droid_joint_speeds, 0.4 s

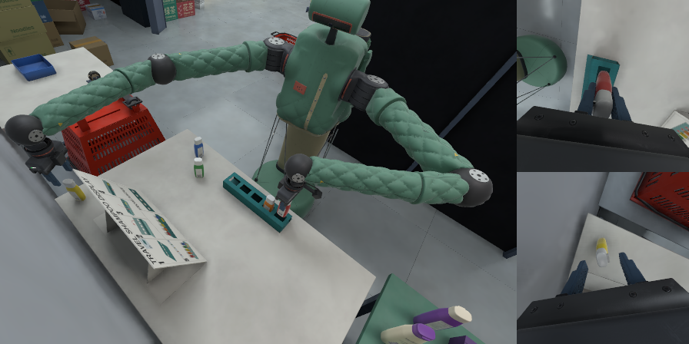R joints 90 34 -88 38 -92 91 -113, 1053 -519 141, 0 0 -100, -89 -45 0, 58. L joints 96 50 -97 119 92 -86 150, 676 187 137, 0 1 -100, 99 -14 0, 26. Torso joints 600. Base. Camera 1187 278 891, -59 -26 -76, -53 84 12

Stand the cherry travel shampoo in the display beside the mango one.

[0.00, 0.00, 0.00, 0.00, 0.00, 0.00, 0.00, 0.48, -0.02, 0.00, -0.01, 0.00, -0.02, 0.02, 0.02, 0.82, 0.000, 0.000, 0.000, 0.000]
